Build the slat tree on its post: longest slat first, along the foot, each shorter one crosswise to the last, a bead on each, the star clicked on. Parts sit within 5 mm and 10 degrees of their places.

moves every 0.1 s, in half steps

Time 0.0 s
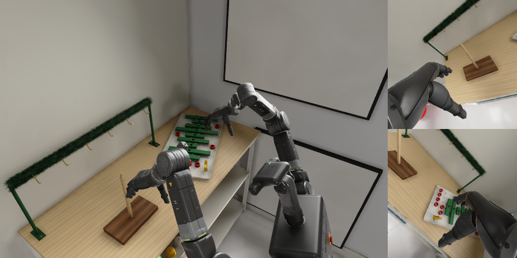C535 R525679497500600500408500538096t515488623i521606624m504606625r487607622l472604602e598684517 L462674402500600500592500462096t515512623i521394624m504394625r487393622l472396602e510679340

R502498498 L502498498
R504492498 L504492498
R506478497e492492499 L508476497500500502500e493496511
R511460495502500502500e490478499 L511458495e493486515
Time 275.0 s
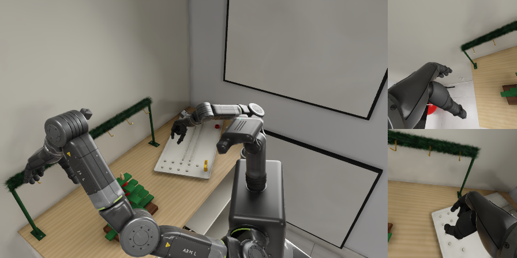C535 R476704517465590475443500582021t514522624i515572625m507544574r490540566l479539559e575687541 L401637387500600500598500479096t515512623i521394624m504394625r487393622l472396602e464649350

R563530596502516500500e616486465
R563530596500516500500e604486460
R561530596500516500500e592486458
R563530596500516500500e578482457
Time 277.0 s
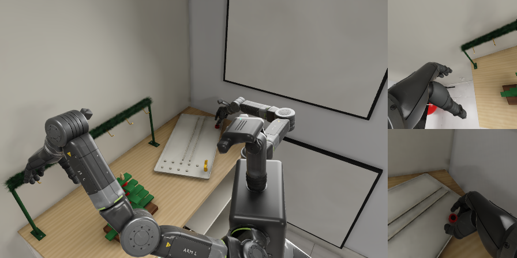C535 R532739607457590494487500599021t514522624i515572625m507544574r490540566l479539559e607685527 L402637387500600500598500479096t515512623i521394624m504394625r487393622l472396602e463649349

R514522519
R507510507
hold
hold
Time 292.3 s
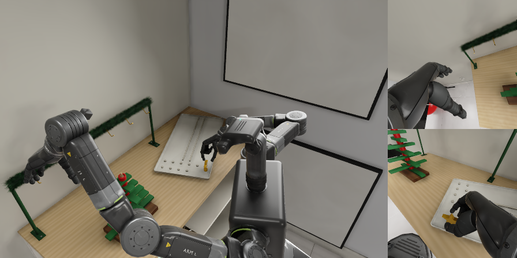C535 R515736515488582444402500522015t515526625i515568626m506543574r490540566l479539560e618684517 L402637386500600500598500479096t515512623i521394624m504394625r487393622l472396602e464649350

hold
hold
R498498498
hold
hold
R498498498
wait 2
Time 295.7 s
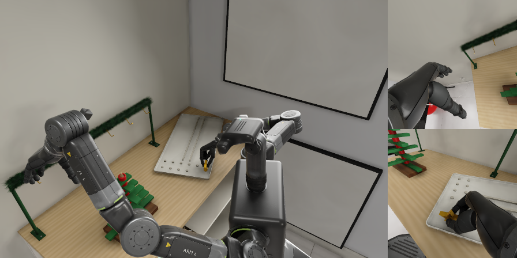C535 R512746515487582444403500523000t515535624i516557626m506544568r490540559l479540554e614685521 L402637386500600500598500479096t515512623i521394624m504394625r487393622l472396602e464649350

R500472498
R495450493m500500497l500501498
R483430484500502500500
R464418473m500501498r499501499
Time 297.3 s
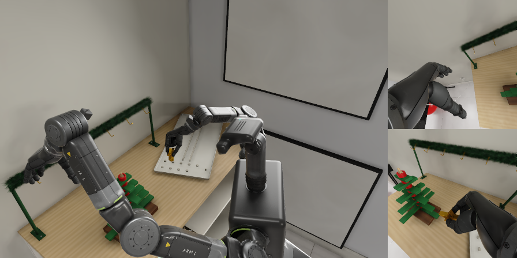C535 R470697481478582447408501539001t515535624i516557626m506545563r490542556l478542551e558692543 L401638387500600500598500479096t515512623i521394624m504394625r487393622l472396602e464649350

R431436423502512500500
R431438421500510500500
R431440421500510500500
R431442421500512500500
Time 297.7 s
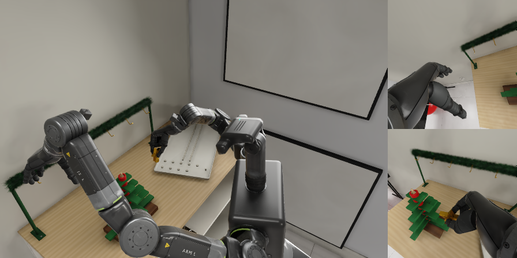C535 R457687469475582448411501545001t515535624i516557626m506545563r490542556l478542551e525690536 L401638386500600500598500479096t515512623i521394624m504394625r487393622l472396602e463649350

R431444421500512500500
R429446421500512500500
R427450421500512502500
R429460421500512502500
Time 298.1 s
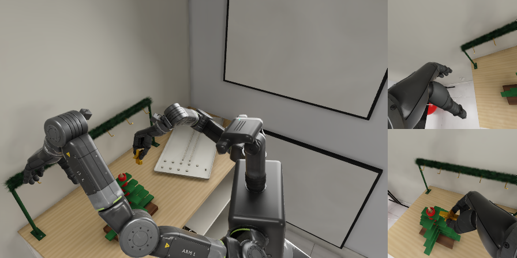C535 R443677454472582450415502552001t515535624i516557626m506545563r490542556l478542551e503682521 L401638386500600500598500479096t515512623i521394624m504394625r487393622l472396602e463649350

R433474425500512502500e435458422
R444486436500510502500
R456496452500508502500
R475500472
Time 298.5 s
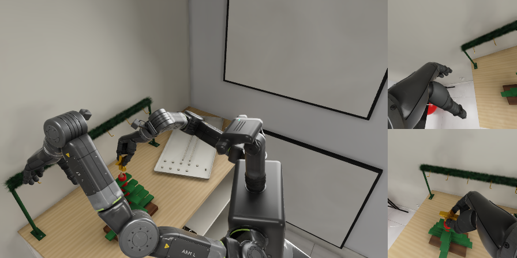C535 R429672440468582453419502558001t515535624i516557626m506545563r490542556l478542551e493676508 L401638386500600500598500479096t515512623i521394624m504394625r487393622l472396602e463649350

R489500487
hold
Rt502512497r500501500
hold
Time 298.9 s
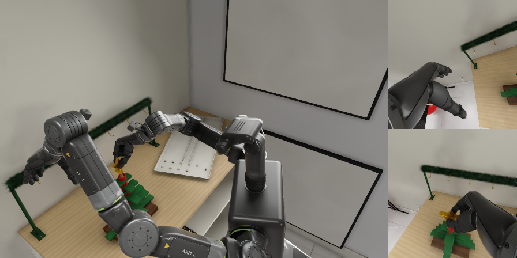C535 R427673438467582453419501559001t515535624i516557626m506545563r490542556l478542551e492675507 L401637386500600500598500479096t515512623i521394624m504394625r487393622l472396602e464649350

R502498500500502500500
hold
R502500500
R504502502502500502500
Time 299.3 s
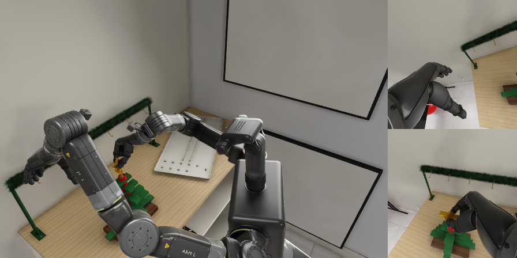C535 R427673438467582453420502560001t515535625i516557626m506545563r490543556l478542551e491675506 L401638386500600500598500479096t515512623i521394624m504394625r487393622l472396602e464649350

R504506502
R504508500
R502510500
R502510500
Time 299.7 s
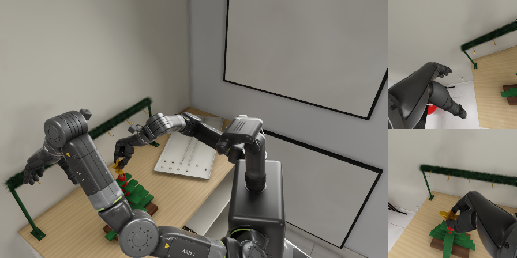C535 R427674438466582454420500560001t515535625i516557626m506545563r490543556l478542551e492676507 L401637386500600500598500479096t515512623i521394624m504394625r487393622l472396602e463649350

R502512500
R504512498
R502512498
R502510500
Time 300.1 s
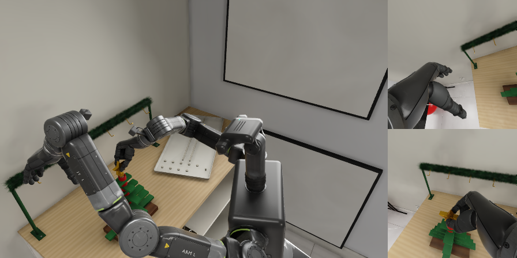C535 R427677438466582454420500560001t515535625i516557626m506545563r490543556l478542551e492678508 L401638386500600500598500479096t515512623i521394624m504394625r487393622l472396602e463649350

R502508500
hold
R502498500
hold
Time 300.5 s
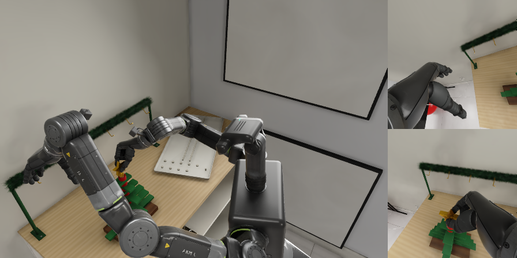C535 R427678439466582454420500560001t516535625i516557626m506545563r490543556l478542551e492679508 L401637386500600500598500479096t515512623i521394624m504394625r487393622l472396602e463649350

hold
R502498498
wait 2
R502502500
R502504500t502519493i503481493m500500501l501500501
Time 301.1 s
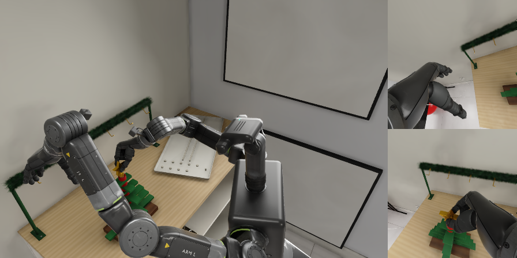C535 R427678439466582454420500560000t516535625i516557626m506545563r490543556l478542551e492679508 L401637386500600500598500479096t515512623i521394624m504394625r487393622l472396602e463649350

R502508500t503526489i505474488
R502514502t503527488i505473487
R504518502t503527488i505472487m500500499
R502520504
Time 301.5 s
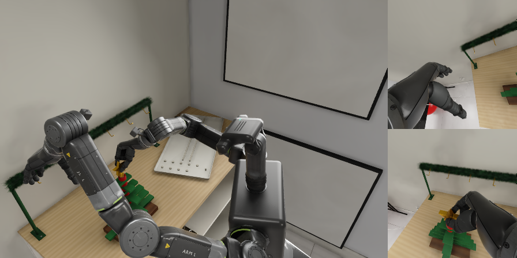C535 R428678439465581453420500560000t517537624i517557626m506545563r490543556l479542551e492679509 L401637386500600500598500479096t515512623i521394624m504394625r487393622l472396602e464649350

R502522504
R500524504
R500524502502500496500
hold
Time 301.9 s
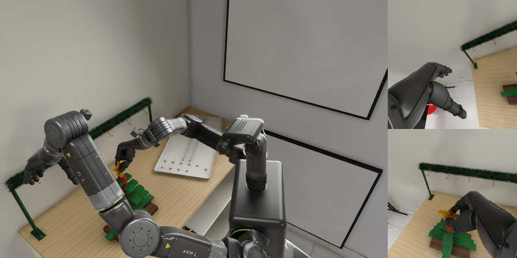C535 R428679439465581453420499559000t518536624i517556626m506545563r490543556l479542551e493680509 L401638386500600500598500479096t515512623i521394624m504394625r487393622l472396602e463649350

hold
R500510498
R500502496
R498494496
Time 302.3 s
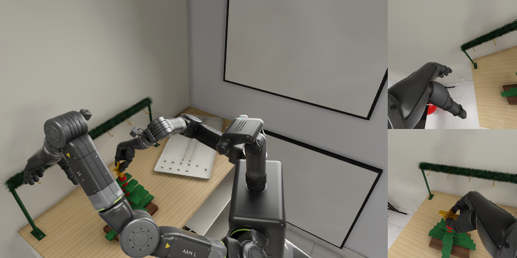C535 R428678439466582454420500560000t517536624i517556626m506545563r490543556l479542551e492680508 L401638386500600500598500479096t515512623i521394624m504394625r487393622l472396602e463649350

R500492496
R502492496
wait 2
R502496498
Rt503521492i503479491
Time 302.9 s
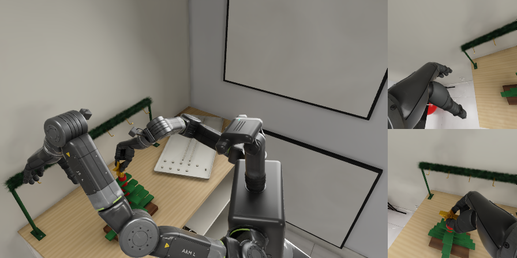C535 R427678439466582454420500560000t516536624i517556626m506545562r490543556l479542551e492679508 L401637386500600500598500479096t515512623i521394624m504394625r487393622l472396602e464649350

Rt501507498i501492498
Rt500499500i500501500
R502498498t500499500i500501500
Rt500498500i500501500
Rt500498500i500502500
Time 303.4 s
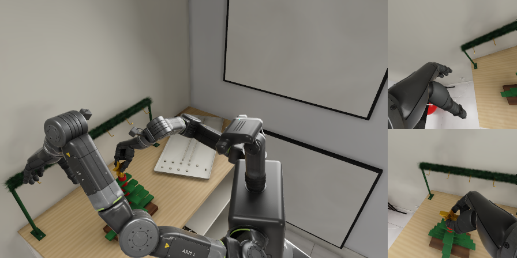C535 R427678438466582454420500560003t515534625i516559626m506545562r490543556l479542551e492679508 L401637386500600500598500479096t515512623i521394624m504394625r487393622l472396602e464649350

Rt501495500i500506499m500500502r500499501l500499501
Rt500491499i499512498r500500503l500498504
Rt500492500i499510499m500500505r500498505l500499504
Ri499506500m500498508r500499503l500499502
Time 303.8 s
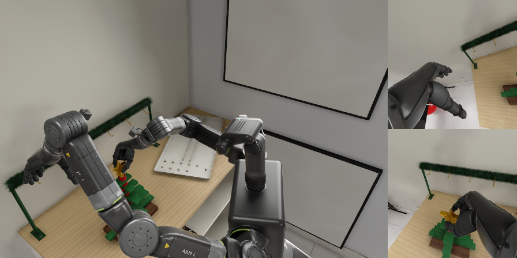C535 R427678438466582454420500560016t515526624i516569625m506544565r490542559l478540554e492679508 L401637386500600500598500479096t515512623i521394624m504394625r487393622l472396602e464649350

Rm500499508r500497504l501498503
Rm500500506r500498504l501498503
Rm500500502
Rm500500502r500500502l500500502
